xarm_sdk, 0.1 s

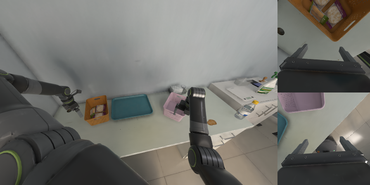R 599 1 228, 0 0 -100, 0 -100 0, 110. L 231 694 182, 0 0 -100, 0 -100 0, 110. Camera 125 51 759, 63 42 -65, 55 -83 0
right.set_servo_cartesian([599.3, 1.2, 228.2, 179.9, 0.1, -0.1])
right.set_gripper_position(850)
left.set_servo_cartesian([231.3, 694.0, 181.8, 179.9, 0.2, 0.0])
left.set_gripper_position(850)

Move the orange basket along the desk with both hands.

right.set_servo_cartesian([599.3, 1.4, 227.6, 180.0, 0.1, -0.1])
left.set_servo_cartesian([233.8, 688.2, 178.5, 179.2, -1.4, -1.5])
left.set_gripper_position(541)
